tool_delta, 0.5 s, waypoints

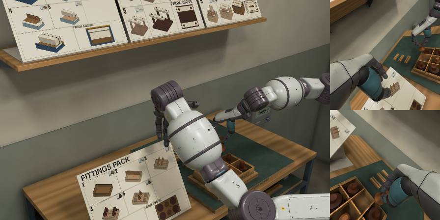R 278 843 1484, -3 100 2, -87 -4 49, 5, tips 22 45 153, 30 68 154, 5 72 154. L 19 704 1237, 0 100 -1, 19 -1 -98, 32, tips 22 -32 154, 30 -84 155, 6 -84 154. Base. Camera 1026, 1 43 90, 100 -3 0

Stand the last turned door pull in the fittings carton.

R549486515500500500495t500506498i500497500m501497499 L500500500500500500499t500500500i500500500m500500500 B500500500
